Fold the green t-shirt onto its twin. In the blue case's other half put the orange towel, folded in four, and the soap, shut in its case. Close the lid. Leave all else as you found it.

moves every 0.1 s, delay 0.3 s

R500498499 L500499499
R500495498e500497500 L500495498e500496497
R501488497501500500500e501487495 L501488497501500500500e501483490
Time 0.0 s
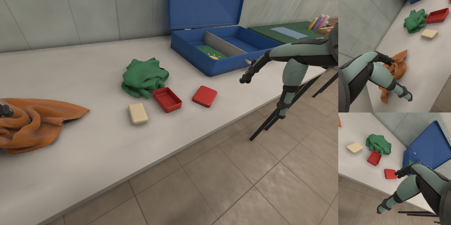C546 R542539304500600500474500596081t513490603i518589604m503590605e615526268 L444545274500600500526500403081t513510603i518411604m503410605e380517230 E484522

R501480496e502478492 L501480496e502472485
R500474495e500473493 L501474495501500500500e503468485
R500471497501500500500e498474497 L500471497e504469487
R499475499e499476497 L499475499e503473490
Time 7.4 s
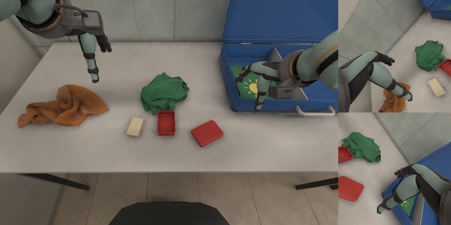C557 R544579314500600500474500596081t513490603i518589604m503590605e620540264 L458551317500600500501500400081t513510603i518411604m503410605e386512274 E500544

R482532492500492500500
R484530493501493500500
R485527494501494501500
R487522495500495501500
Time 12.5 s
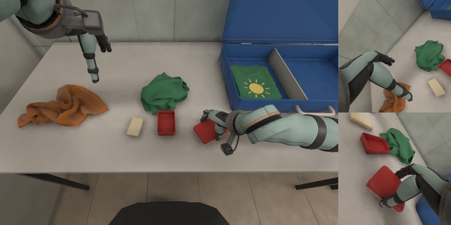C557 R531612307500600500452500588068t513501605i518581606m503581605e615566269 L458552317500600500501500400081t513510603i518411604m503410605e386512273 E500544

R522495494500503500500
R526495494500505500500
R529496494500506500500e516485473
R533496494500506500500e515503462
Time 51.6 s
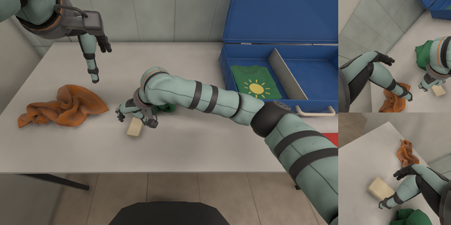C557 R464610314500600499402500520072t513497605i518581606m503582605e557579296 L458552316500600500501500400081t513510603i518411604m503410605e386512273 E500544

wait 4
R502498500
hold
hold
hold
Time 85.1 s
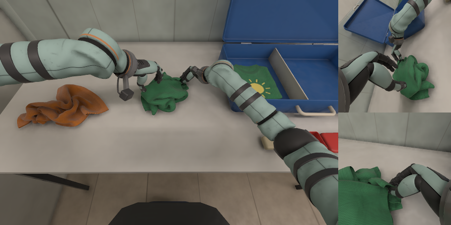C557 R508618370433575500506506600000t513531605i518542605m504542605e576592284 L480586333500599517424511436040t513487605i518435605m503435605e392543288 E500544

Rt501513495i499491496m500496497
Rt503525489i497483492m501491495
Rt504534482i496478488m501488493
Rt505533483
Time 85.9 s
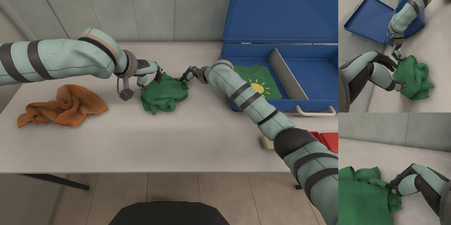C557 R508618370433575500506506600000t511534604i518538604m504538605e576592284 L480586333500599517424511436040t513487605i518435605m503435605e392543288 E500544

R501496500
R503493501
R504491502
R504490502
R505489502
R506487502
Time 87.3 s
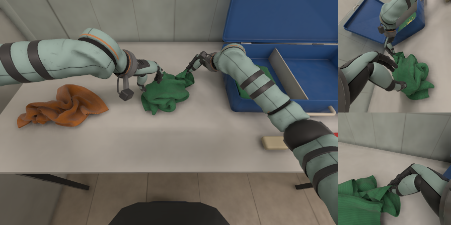C557 R514604372438578499504504600000t511535604i518539604m503538605e581584287 L480586333500599517424511436040t513487605i518435605m503435605e392543288 E500544

R505482498502497493500
R503488498501498495500
R502493498
hold
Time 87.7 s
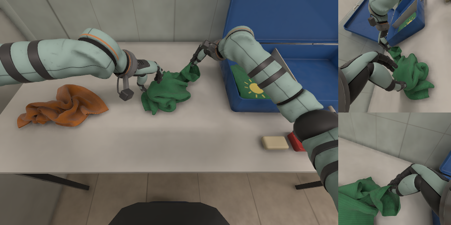C557 R518595371448585499500501600000t511535604i518539604m503538605e584577290 L480586333500599517424511436040t513487605i518435605m503435605e392543288 E500544

hold
hold
hold
hold
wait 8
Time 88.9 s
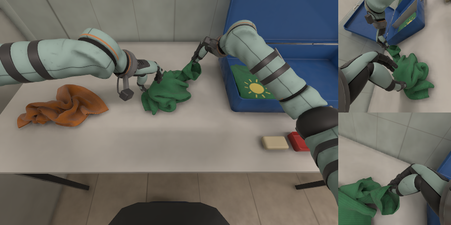C557 R518593371450586499499501600000t511535604i518539604m503538605e584576290 L480586333500599517424511436040t513487605i518435605m503435605e392543288 E500544

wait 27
L498505500499497500500t500497500i500503500m500503500
L495513501497492499500t500496500m500502500
L492520503496489499500t500488498i500508499m500504499
L490524504495487499500t500498500i500501500m500501500
L489526504494485499500t500491498i500506499m500504499
L489527504494485499500t500504500i500498500m500501500
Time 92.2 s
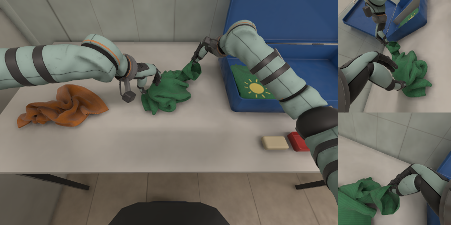C557 R518593371450586499499501600000t511535604i518539604m503538605e584576290 L478591334499599513431509428033t513483605i518438605m503437605e392546288 E500544

L490525504495486499500t500503500
L491522504496487499500
L494516502497491499500
L496510501498494500500
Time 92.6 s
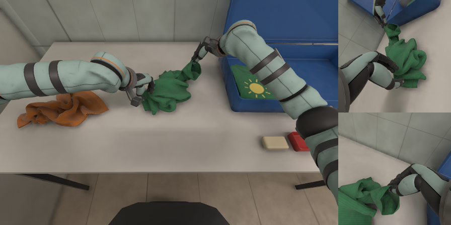C557 R518593371450586499499501600000t511535604i518539604m503538605e584576290 L473604336499600504449503414028t513481604i518440605m503439605e392552288 E500544

L498504500
L499499499500499500500
hold
hold
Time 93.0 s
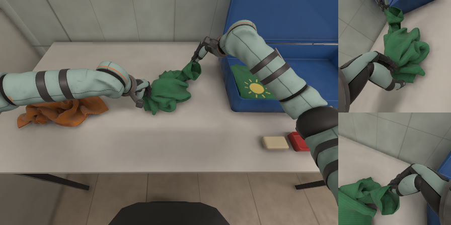C557 R518593371450586499499501600000t511535604i518539604m503538605e584576290 L471609337500600500459500409031t513483604i518438605m503439605e393555288 E500544

L500499499500496500500
L500500499500491500500
L500501499500488500500
L499501499500487500500
L499502499501486500500
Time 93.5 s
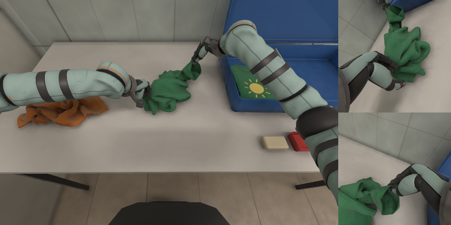C557 R518593371450586499499501600000t511535604i518539604m503538605e584576290 L471610337500600500465500406031t513483604i518438605m503439605e393555289 E500544

L499503499501485500500
L500503498500485500500
L499503499500486501500
L499504499500488501500e510501505
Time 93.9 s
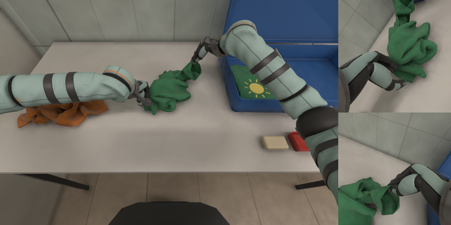C557 R518593371450586499499501600000t511535604i518539604m503538605e584576290 L471611337501600500486500401031t513483604i518438605m503439605e396557290 E500544

L499505499500490500500e508501504
L500505499500493500500
L500505499500495500500
L500506499
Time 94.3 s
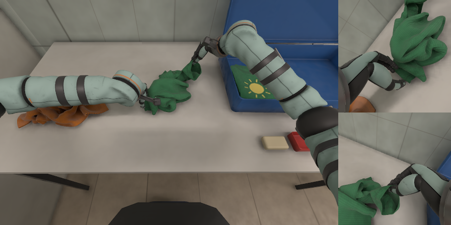C557 R518594371450586499499501600000t511535604i518539604m503538605e584576290 L470614337500600500504500400031t513483604i518438605m503439605e400558293 E500544

L500508498
L501509498
L501510499
L501508499
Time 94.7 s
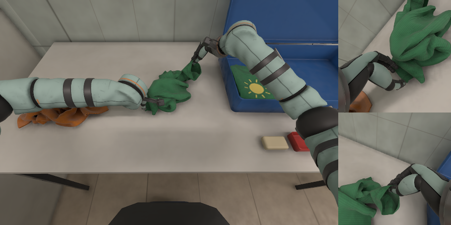C557 R518594371450586499499501600000t511535604i518539604m503538605e584576290 L470617337500600500510500400031t513483604i518438605m503439605e401560293 E500544

L500505499
L500502499m500499501
Li500499501
hold
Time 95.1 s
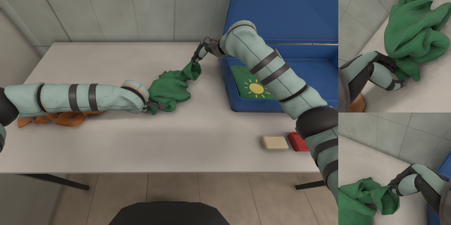C557 R518594371450586499499501600000t511535604i518539604m503538605e584576290 L471621337500600500510500400031t513483604i517439605m503439605e402562293 E500544

Lm500498501
hold
Li501500500m500499500
L500501498t500492499i500505499m500502500
Lt501482496i500511498m500505499
L500500499t502473491i499518495m500509497
Lt503474490i499518494m500510497
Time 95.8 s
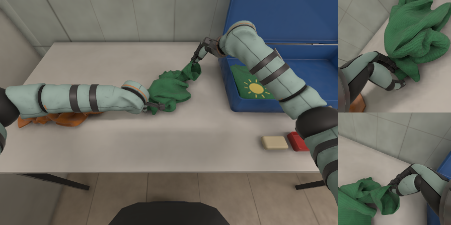C557 R518594371450586499499501600000t511535604i518539604m503538605e584576291 L471621337500600501510501400031t513483604i518439605m503440605e402562293 E500544

Li500513495m500509498
Li500512496
Lt502486493i500513495m501505499
Lt502485493i499514495m501505499
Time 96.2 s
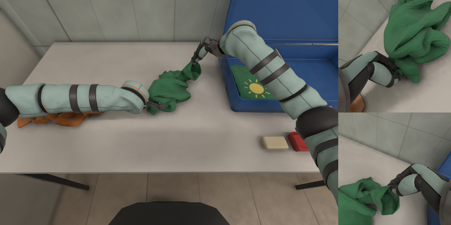C557 R518594371450586499499501600000t511535604i518539604m503538605e584576290 L471621337500600500510500400001t514464600i517451603m503449602e402562293 E500544

Lt502484492i499515494m500505499
Lt502483492i500516494m500505499
L500498498t502482492m500505499
L499495498i500517493m500505498
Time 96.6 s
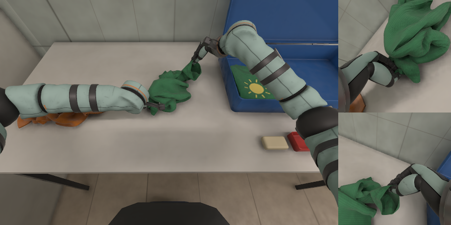C557 R518594371450586499499501600000t511535604i518539604m503538605e584576290 L471621337500600500510500400000t514463600i516451604m504453602e402562293 E500544

L498492499t502481491i497517493m500506498
L496489499t502481490
L495487498i497518492
L495487498t503480490i501520491m501506498
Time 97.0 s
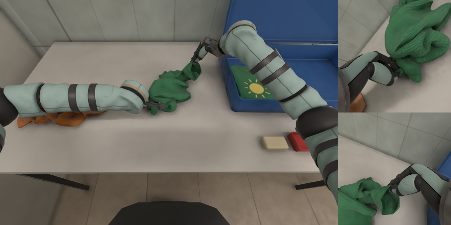C557 R518594371450586499499501600000t511535604i518539604m503538605e584576290 L471619336500600500510500400000t514462601i519452604m503455603e401561293 E500544

L495486498500501500500
L493485499500504500500t502480489
L491484499500508500500t501479489i496520491m500506497
L489483499500512500500
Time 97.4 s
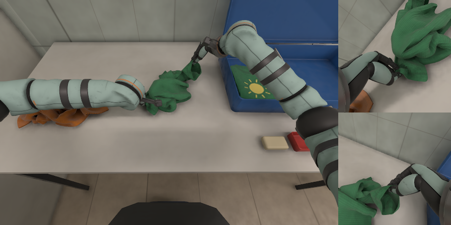C557 R518594371450586499499501600000t511535604i518539604m503538605e584576290 L468614336500600500509500400000t515462601i520452605m504456603e399558292 E500544

R500498499501500499500 L488483499500515500500
L489484500500515500500i497521490m500507497
R500498499500500500500 L491486499500514500500t502478488
L493490499500511500500
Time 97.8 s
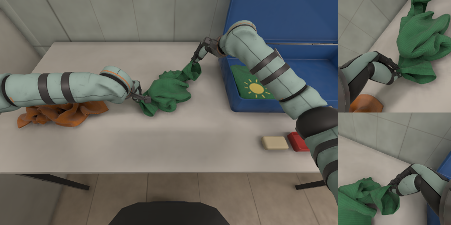C557 R518594371450587500499500600000t511535604i518539604m503538605e584576290 L464607336500600500492500400000t515462602i519452606m504456603e391553288 E500544

L496493500500506500500i498522490
hold
L500498499
L500499499500500500500t502477487m501507497
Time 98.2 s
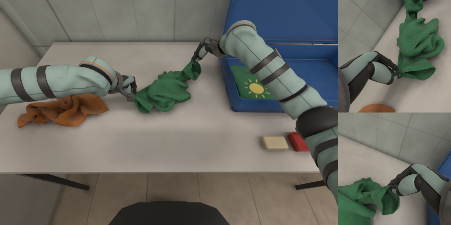C557 R518594371450587500499500600000t511535604i518539604m503538605e584576290 L461603336500600500476500403000t514462602i518452606m503457603e386550284 E500544

Li497522489
hold
Lt502476487
R500498498 L500498499
R504495496501500500500 L497494500501502499500
R508491494502501500500 L493489502502504497500m502506497
R511488493502501499500 L491485503502505496500i497523489
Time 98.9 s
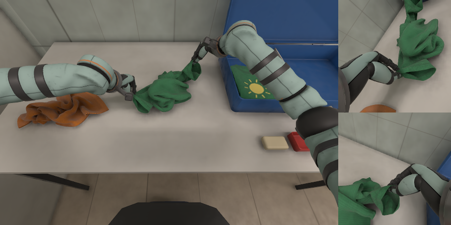C557 R518593371450587500499500600000t511535604i518539604m503538605e584576290 L460603336500600500475500403000t514462602i518452606m502459603e386550284 E500544

R514485492503501499500 L489482505503506496500
R515483490504501500500 L488480506503507495500i497523489
R516482490504501499500 L487478506503508495500m500507496
R516480490504501499500 L487477506504508495500
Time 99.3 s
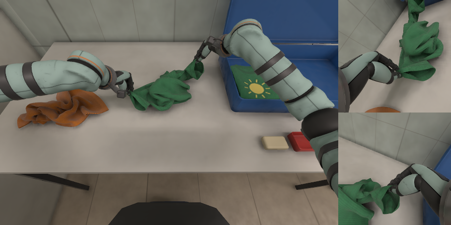C557 R522590369451587503500497600000t511535604i518539604m503538605e589575288 L457598338505600503469504405000t515462603i519452606m504458604e381548279 E500544

R516479490504501499500 L488475507504507495500
R515479490504501499500 L489474506504506495500e493488490
R514478490504501500500 L490474505504505495500
R511478490504500500500 L492475505504504495500
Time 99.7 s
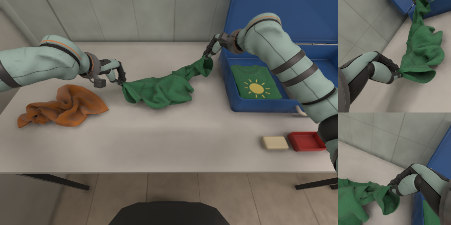C557 R529582365452587510502490600000t511535604i518539604m503538605e596573284 L452589341513599507459512410000t515462603i519452606m504458604e376543273 E500544

R509478491504500499500 L495475504504503495500
R507478493504500499500 L497474502504501496500
R505477493504500499500 L498474502504500497500
R505474492504500499500 L499472502504500496500
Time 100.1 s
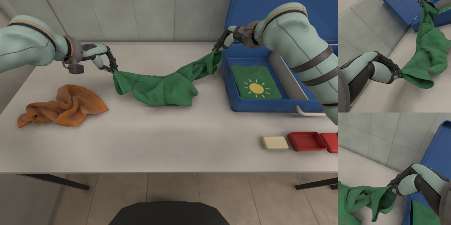C557 R535573362452587516503484599000t511535604i518539604m503538605e602569282 L448578345521597512454520414000t515462603i519452606m504458604e373539269 E500544

R504472492505499498500 L498470502505500496500
R504471493505498498500 L499468501505500496500
R504469492505498499500 L499466501505500496500
R505468492505499499500e501490501 L499465501505499497500
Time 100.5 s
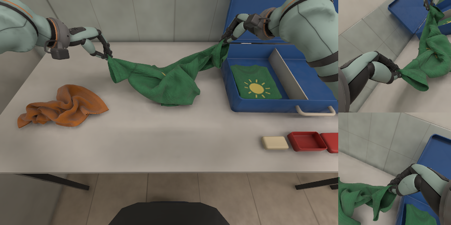C557 R537563359454586521503477597000t511535604i518539604m503538605e605564281 L447566346526595518455528416000t515462603i519452606m504458604e372536266 E500544

R504468493505499498500 L499465501505499497500
R503467493506499498500 L500465501506500496500
R503468493506498498500 L499466501505500496500
R503469493505498498500 L499466501505499497500
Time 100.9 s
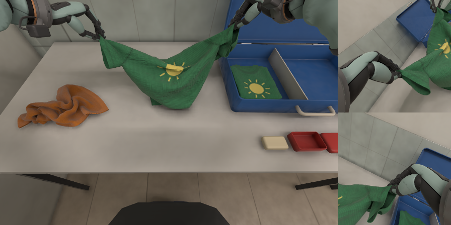C557 R539550356456585527500470595000t511535604i518539604m503538605e606559281 L447552348531592525457537418000t515462603i519452606m504459604e372532265 E500544

R503470493505498498500 L500468501505499497500
R503471494505499499500 L500469500505500497500
R502472494504499499500 L499471500505500498500
R502475494504498498500 L499473500504500498500
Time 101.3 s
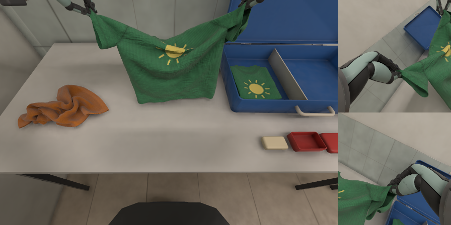C557 R540536354458584533497462593000t511535604i518538604m503538605e607552281 L447537349536588532460546421000t515462603i519452606m504459604e373529265 E500544

R502478495504498499500 L500476500503500498500
R501481496503499499500 L500480500503499498500
R501484496503499499500 L500484500503499498500
R501488497 L500488499
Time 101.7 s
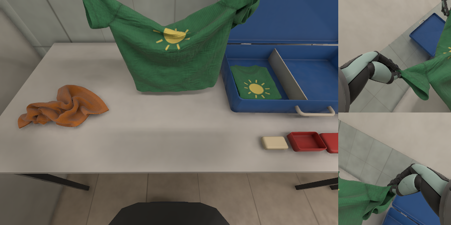C557 R541525352459583537494456590000t511535604i518538604m503538605e607547282 L446525350539584538461552424000t515462603i519452606m504459604e373527265 E500544

R501492498501500500500 L500492498
L500495499501500500500
hold
R500498498t506529484
